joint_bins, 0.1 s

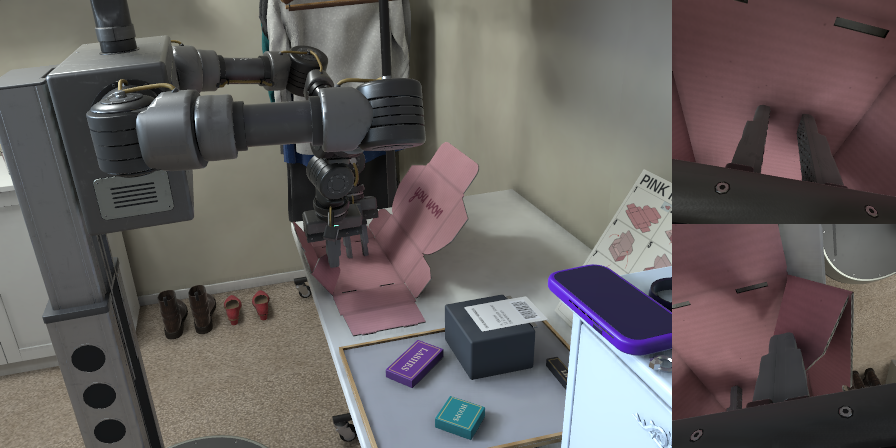R joints 90 12 -113 119 -58 -13 102, 388 -44 884, 0 20 -98, -100 1 0, 0. L joints 83 20 -112 102 -50 -8 78, 463 67 837, 0 -29 -96, 100 -2 0, 26. Torso joints 772. Base. Camera 188 -1186 1491, 17 90 -41, 97 -22 -8

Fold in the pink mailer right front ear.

127 144 129 133 134 126 115 0 128 128 128 128 128 128 128 60 128 128 128 128
